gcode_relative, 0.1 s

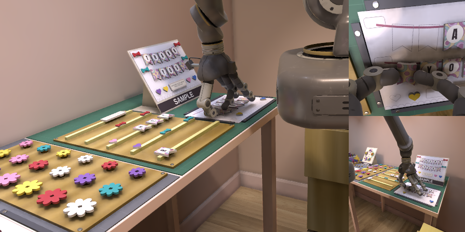R 335 -309 4, -4 -8 -100, -47 -88 9, 21, tips 0 -24 158, 30 120 161, 0 21 160, -30 117 164. Camera 151 700 321, 29 -91 -30, -96 -28 -9

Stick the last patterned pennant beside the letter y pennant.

G91 G1 X0.0 Y0.0 Z0.0 A0.0 B0.0 C0.0 S17.8
M100 (index) 0.0 -1.6 1.0
